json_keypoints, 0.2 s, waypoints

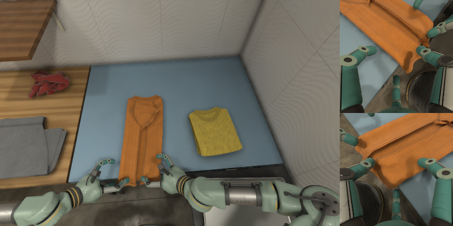R 449 -101 10, 47 61 -64, 49 -78 -38, 98, tips 0 -57 147, 49 28 147, -49 29 147. L 445 52 20, 47 -60 -65, -48 -79 38, 91, tips 0 54 146, 46 -27 147, -46 -27 147. Base. Camera 281 -144 729, 52 -4 -86, -9 -100 0
{"right": {"points": [393.1, -173.7, 86.8, 420.8, -54.8, 32.4, 478.1, -147.0, -12.9], "thumb": [0.0, -56.8, 146.7], "index": [49.1, 28.5, 146.7], "middle": [-49.1, 28.6, 146.7]}, "left": {"points": [388.1, 124.0, 97.4, 418.2, 8.1, 41.1, 471.8, 96.0, -1.1], "thumb": [0.0, 53.7, 146.4], "index": [46.4, -27.0, 146.6], "middle": [-46.3, -26.7, 146.8]}, "base": [0.0, 0.0, 0.000]}

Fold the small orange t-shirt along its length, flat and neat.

{"right": {"points": [394.2, -164.9, 85.4, 421.7, -45.7, 31.2, 479.4, -138.3, -14.3], "thumb": [0.0, -57.1, 146.7], "index": [49.4, 28.8, 146.7], "middle": [-49.5, 28.8, 146.6]}, "left": {"points": [389.9, 119.8, 94.3, 419.9, 3.8, 38.0, 473.8, 92.2, -4.4], "index": [47.2, -27.1, 146.6], "middle": [-46.6, -26.9, 146.8]}, "base": [-0.1, 0.0, 0.000]}
